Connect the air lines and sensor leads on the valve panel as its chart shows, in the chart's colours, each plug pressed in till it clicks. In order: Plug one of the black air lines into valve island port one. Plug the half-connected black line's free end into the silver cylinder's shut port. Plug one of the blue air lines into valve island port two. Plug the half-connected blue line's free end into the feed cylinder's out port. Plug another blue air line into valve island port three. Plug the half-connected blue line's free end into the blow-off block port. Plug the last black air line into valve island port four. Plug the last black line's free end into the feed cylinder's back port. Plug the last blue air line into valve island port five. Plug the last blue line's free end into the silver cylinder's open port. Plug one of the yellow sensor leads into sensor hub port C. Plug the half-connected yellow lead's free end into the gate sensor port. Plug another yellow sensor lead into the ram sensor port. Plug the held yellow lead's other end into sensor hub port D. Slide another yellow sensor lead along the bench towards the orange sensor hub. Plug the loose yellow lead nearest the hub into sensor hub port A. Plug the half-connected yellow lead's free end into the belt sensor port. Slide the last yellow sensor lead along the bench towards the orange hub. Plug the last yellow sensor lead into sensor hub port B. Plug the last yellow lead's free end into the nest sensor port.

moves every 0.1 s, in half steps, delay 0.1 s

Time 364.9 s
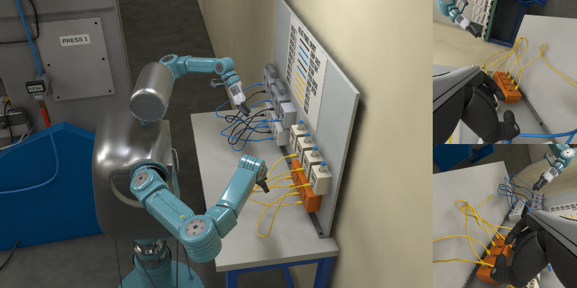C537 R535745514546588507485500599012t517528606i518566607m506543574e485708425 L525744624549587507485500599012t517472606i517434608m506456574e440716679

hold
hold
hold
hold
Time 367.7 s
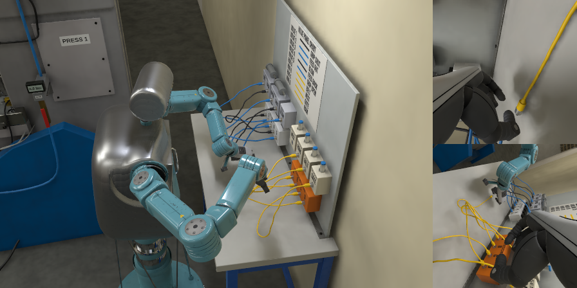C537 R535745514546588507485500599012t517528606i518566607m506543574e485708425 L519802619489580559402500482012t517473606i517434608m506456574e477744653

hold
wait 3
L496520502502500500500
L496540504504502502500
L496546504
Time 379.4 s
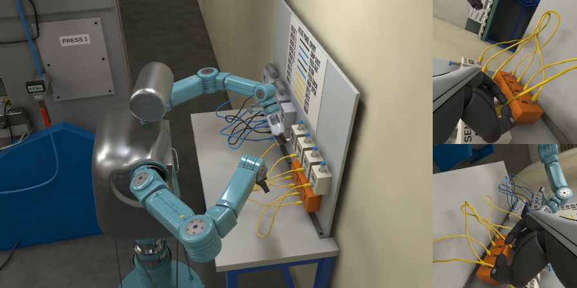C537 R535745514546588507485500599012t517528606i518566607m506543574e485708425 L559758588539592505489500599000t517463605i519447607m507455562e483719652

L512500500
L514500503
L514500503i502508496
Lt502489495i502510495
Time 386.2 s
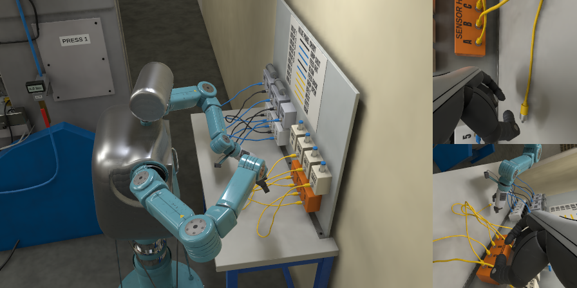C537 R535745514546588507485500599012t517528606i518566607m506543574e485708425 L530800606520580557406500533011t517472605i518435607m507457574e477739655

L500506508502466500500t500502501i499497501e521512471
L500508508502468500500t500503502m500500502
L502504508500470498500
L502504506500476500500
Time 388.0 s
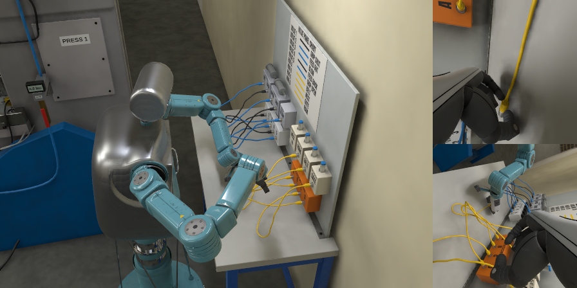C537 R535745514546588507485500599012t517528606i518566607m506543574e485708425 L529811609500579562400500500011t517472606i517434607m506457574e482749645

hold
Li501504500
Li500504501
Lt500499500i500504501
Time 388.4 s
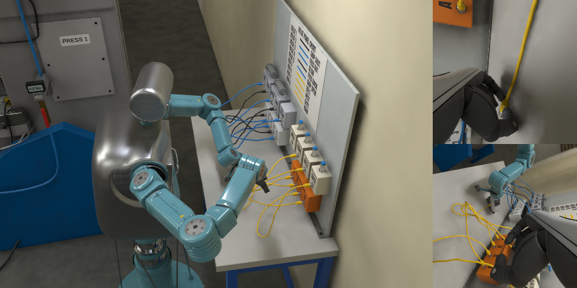C537 R535745514546588507485500599012t517528606i518566607m506543574e485708425 L529811609500579561400500500005t517467606i518438607m506457574e482749645

Lt500498500i500504500
Lt500501500i500501500
Lt501495497i501506497m500500499
Lt502488493i503512493m500500497
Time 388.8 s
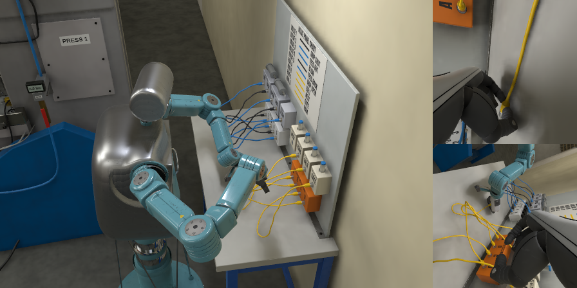C537 R535745514546588507485500599012t517528606i518566607m506543574e485708425 L529810609500579561400500500003t517467606i518441608m506457574e482749645

L500498500t502483490i503515490
L498478496t502484491m500500497e506484500
L498458492t502483491i501517490m500500497e510474500
L500442490t502487494i501514493m500500497
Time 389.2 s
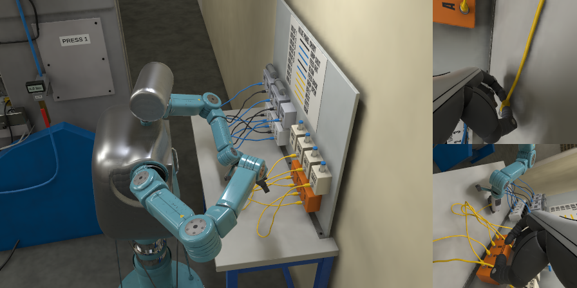C537 R535745514546588507485500599012t517528606i518566607m506543574e485708425 L529808609500579561400500500001t518465605i520441607m506457570e482748645

L500444492t501491496i500510495m500500497
L500464496t501493496i502507496m500500497
Lm500500497
Lm500500497
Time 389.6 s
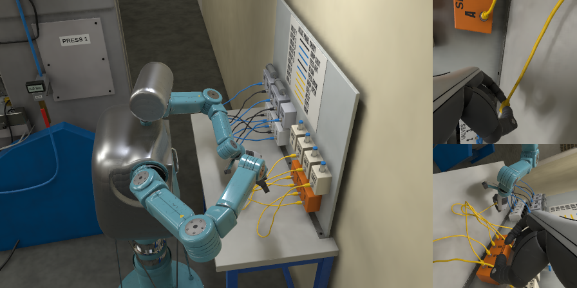C537 R535745514546588507485500599012t517528606i518566607m506543574e485708425 L529799607500579561400500500001t518466606i519442608m507457566e484743646

hold
hold
L500464498m500499499
L500428498
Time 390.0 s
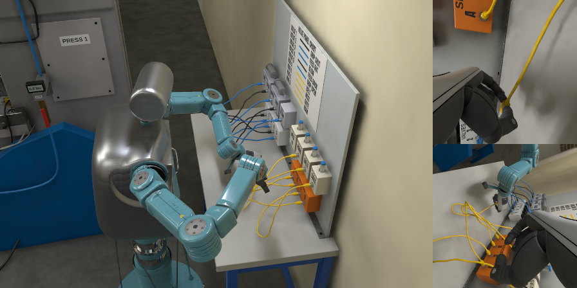C537 R535745514546588507485500599012t517528606i518566607m506543574e485708425 L529798607500579562400500500001t518466606i519442608m507457564e484743646

L502400500t501492496i501508495m500499499e508448510
L500390502500502500500e510426508
L500382500500510502500e503400518
L500386500498520502500t500490495i501510494e489396526
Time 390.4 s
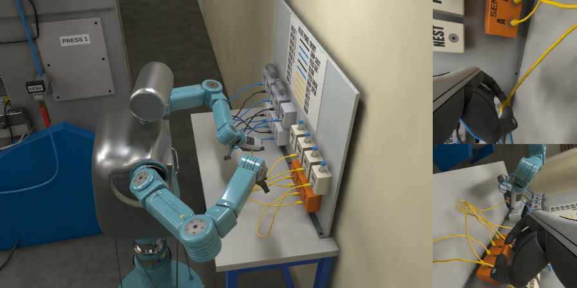C537 R535745514546588507485500599012t517528606i518566607m506543574e485708425 L529777607501579561400500502002t518466606i519442608m507455563e485733648

L500398500494538504500t501488494i502512493e466418543
L498416498490554506500t501486493i503513492e444448564
L500436500488562506500t501485492i502515491e433484568
L502452500488564506500t502483490i502516489e430496563
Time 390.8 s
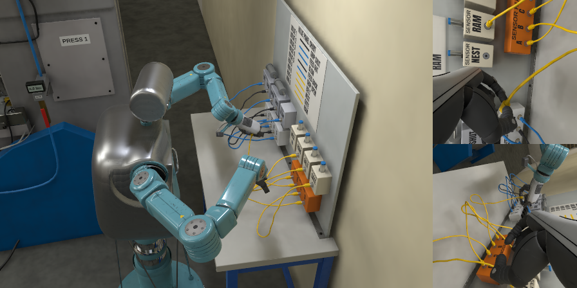C537 R535745514546588507485500599012t517528606i518566607m506543574e485708425 L530757606517582554405498532002t518465606i518442608m507455563e479716656

L506468496488564506500
L512476492490566508500
L518488489490566510500
L523494485490564510500
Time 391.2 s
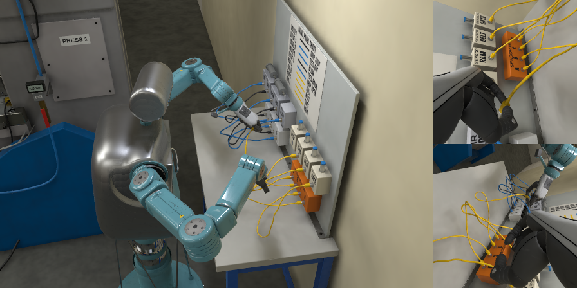C537 R535745514546588507485500599012t517528606i518566607m506543574e485708425 L532751605534587536430497571002t518465606i518442608m507455563e466715667

L529500481492564510500
L535506475494564510500
L545514466494560510500
L556518458494554510500
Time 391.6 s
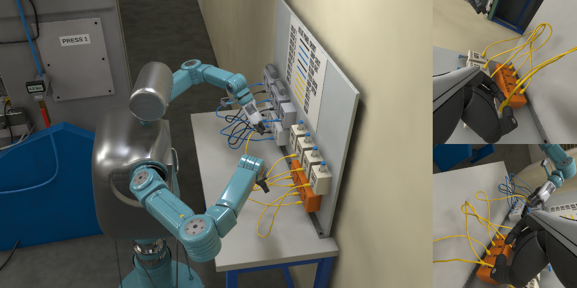C537 R535745514546588507485500599012t517528606i518566607m506543574e485708425 L538751599539591514469498595001t519465606i518442608m507455563e465717668

L568520452496534506500
L576522453498514502500
L573524471e552506446
L562524492
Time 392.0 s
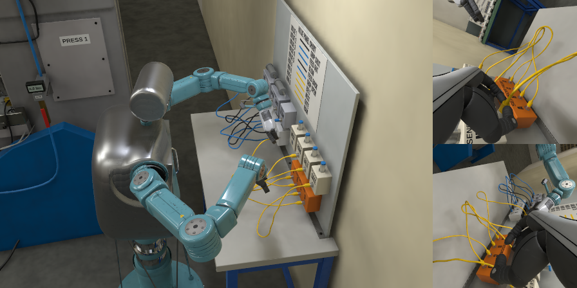C537 R535745514546588507485500599012t517528606i518566607m506543574e485708425 L552756589537593503489501599001t519465606i518442608m507455563e479721657

L536514503
L512506502502500498500
Lt500485492i503515491
L500500500t500489494i502511493m500499499
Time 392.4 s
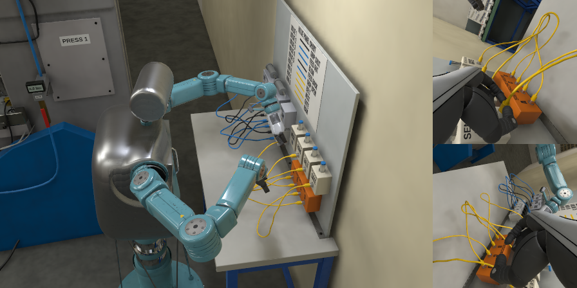C537 R535745514546588507485500599012t517528606i518566607m506543574e485708425 L559758589537593504489500599001t519465606i518442608m507455563e483722651

Lt499494497i501507496
hold
hold
L506502494500502502500
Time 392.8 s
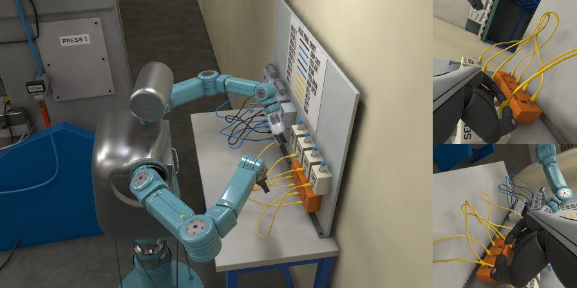C537 R535745514546588507485500599012t517528606i518566607m506543574e485708425 L559758589537593504489500599002t518466606i518442608m506454562e483722651

L512504488498506506500
L516504491498506506500
L514502497
L512500502
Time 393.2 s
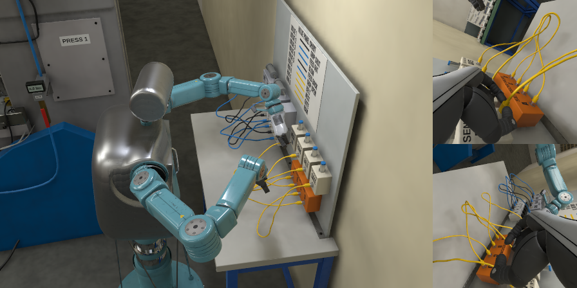C537 R535745514546588507485500599012t517528606i518566607m506543574e485708425 L561759588535594502492500600002t518466606i518442608m506454562e486723648

L512500500
L510500500
Lt501491496i502509495m500501501
Lt500489495i502511494
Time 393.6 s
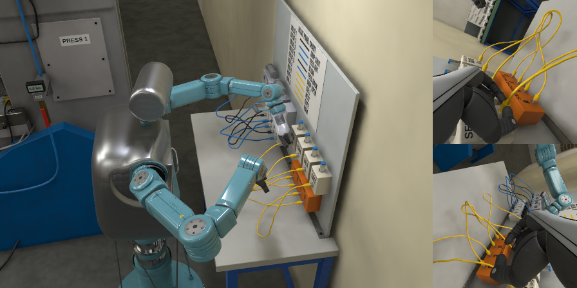C537 R535745514546588507485500599012t517528606i518566607m506543574e485708425 L563759588535594502492500600003t518466606i518442607m506454562e487723646

Lt501487494i503512493
Lt501485492i503514491
hold
L502500496500504500500t500482490i498514490
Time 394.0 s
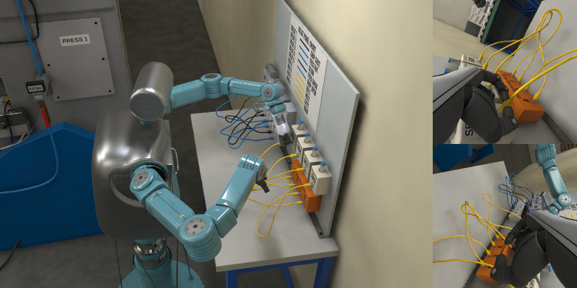C537 R535745514546588507485500599012t517528606i518566607m506543574e485708425 L563759588535594502492500600001t519466606i522443607m507455563e487723646

L504500498502510500500
L508498502500512500500t501483490
L514498507
L520498509
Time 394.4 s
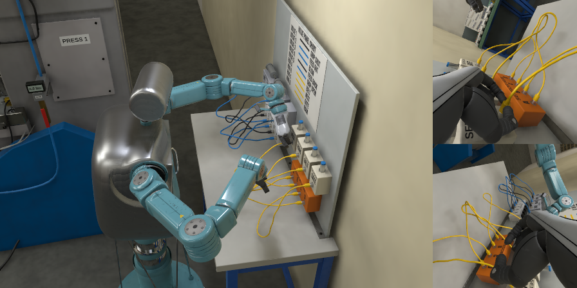C537 R535745514546588507485500599012t517528606i518566607m506543574e485708425 L563759588534594500498500600002t519466606i519443607m507455563e488723645

L524500509
L524500511
L516498513
L510498510
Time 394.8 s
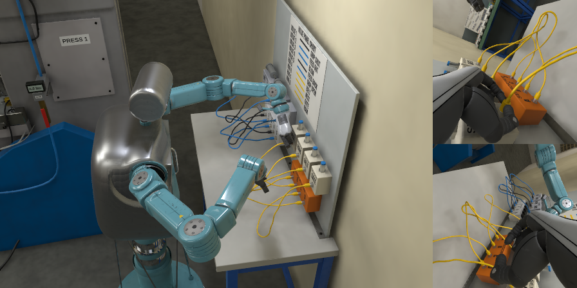C537 R535745514547588507485500599012t517528606i518566607m506543574e485708425 L565759588534594500499500600001t521465605i519442607m507455563e489723643

L498500502
L492500498
hold
Lt500485491i503514491
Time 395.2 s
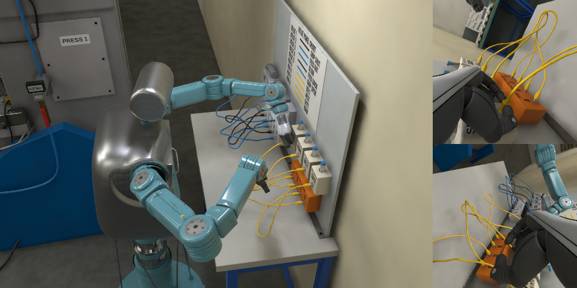C537 R535745514546588507485500599012t517528606i518566607m506543574e485708425 L565759588535594500498500600001t519465606i518442607m507455563e488724644

L496498498i503515491
Lt501484490i504516490
Lt501487493i503512493
L498500498t500496498i501505498
L498498498t499500500i498500500
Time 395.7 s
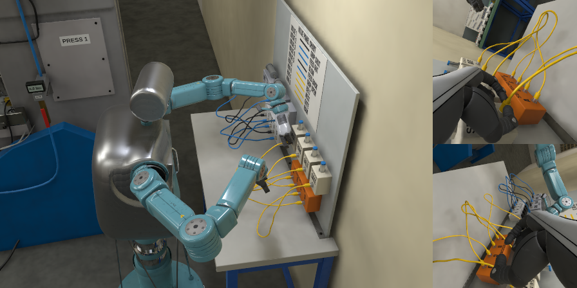C537 R535745514546588507485500599012t517528606i518566607m506543574e485708425 L565759589535594501498500600001t520465606i524443608m507455563e488724644

L484480495t499501500i495498500
L468458497t500502500i499498499e485474523
L444446506502498496500i499498499
L427450517502494494500t499505500i498494500m500501505
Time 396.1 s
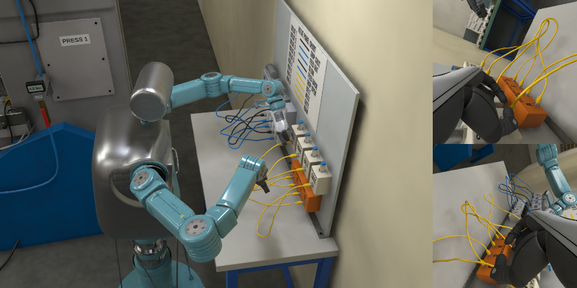C537 R535745514546588507485500599012t517528606i518566607m506543574e485708425 L560754588535594501498500600004t519467606i519440607m507455563e487721646

L417466531500492490500m500502507
L412480541500490488500i499496500m500501507
L410486545500490488500t499501500m500500506
L412486543500490488500i500499500e414494565
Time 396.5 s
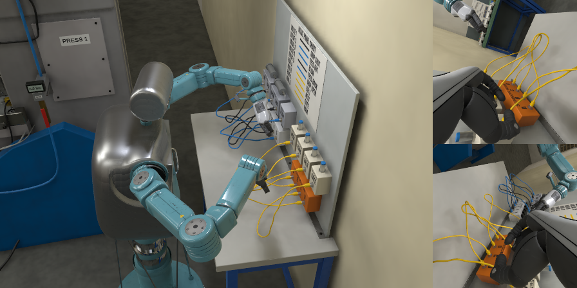C537 R535745514546588507485500599012t517528606i518566607m506543574e485708425 L543747595543590504491499600011t518472606i517435607m506457570e474718661

L422488539500490488500m500499503e418494553
L437490532500492490500e430498539
L463494519e459498520
L488498508500498500500
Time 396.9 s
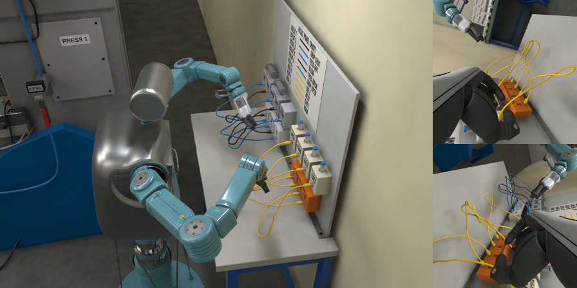C537 R535745514546588507485500599012t517528606i518566607m506543574e485708425 L529744602550586507485500599012t517472606i517434607m507456574e457718673

hold
hold
hold
hold
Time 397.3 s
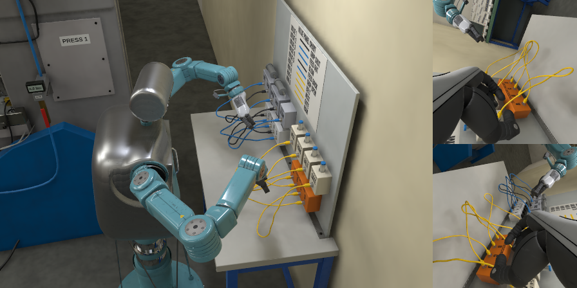C537 R535745514546588507485500599012t517528606i518566607m506543574e485708425 L528744603549587508484500599012t517472606i517434608m507456574e455717674

hold
hold
hold
hold
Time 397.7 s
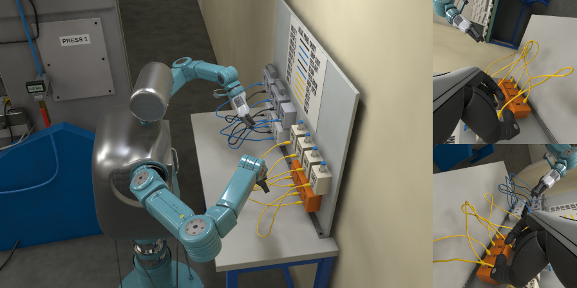C537 R535745514546588507485500599012t517528606i518566607m506543574e485708425 L528744603549587508485500599012t517472606i518434608m507456574e456717674

hold
hold
hold
hold
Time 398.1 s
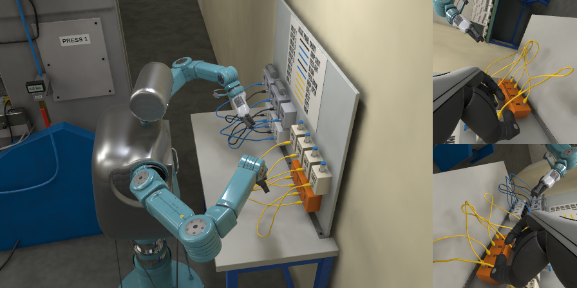C537 R535745514546588507485500599012t517528606i518566607m506543574e485708425 L528744603549587508485500599012t517472606i517434608m507456574e456717674

done
